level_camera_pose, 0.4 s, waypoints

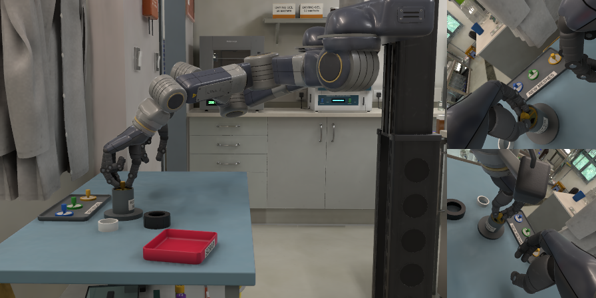R -187 210 1365, 0 100 0, -85 0 -53, 24, tips 15 28 125, 24 66 126, 7 66 125, -10 40 66, -22 39 59. L -236 247 1225, 0 100 0, 99 0 -12, 12, tips 15 -34 124, 24 -60 125, 6 -61 125, -10 -40 66, -21 -39 59. Base. Camera 331, 0 14 99, 100 0 0
R453552591500600500415500447024t500500500i500500500m500500500r500500500l500500500 L441562556500600500599500488012t500500500i500500500m500500500r500500500l500500500 B500500500

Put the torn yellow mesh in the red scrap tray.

L441562556500600500599500488000t500499500i500503500m500508500
